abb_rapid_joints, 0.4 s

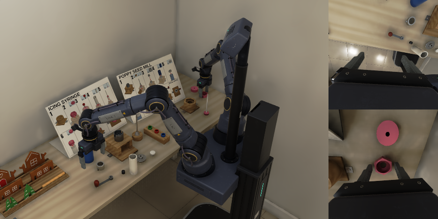R joints 34 47 -9 74 -12 47 -33, 460 -533 823, 0 0 -100, 2 -100 0, 65. L joints 17 17 -21 84 -11 68 -33, 400 500 1043, 0 0 -100, 0 -100 0, 110. Torso joints 539. Base. Camera -676 1398 2322, 49 -64 -59, -80 -60 1
T_ROB_R: MoveAbsJ [34.2,47.1,-8.9,73.8,-12.1,47.2,-33.2], vmax, fine, tool0;
T_ROB_R: g_MoveTo 65.2;
T_ROB_L: MoveAbsJ [17.5,17.5,-20.5,83.7,-10.8,68.1,-33.5], vmax, fine, tool0;
T_ROB_L: g_MoveTo 110.0;
Set_torso [539.5];
Set_base [0.0,0.0,0.0];

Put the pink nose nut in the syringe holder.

T_ROB_R: MoveAbsJ [34.2,47.1,-8.9,73.7,-12.1,47.5,-33.2], vmax, fine, tool0;
T_ROB_R: g_MoveTo 37.9;
Set_base [0.0,0.1,0.0];
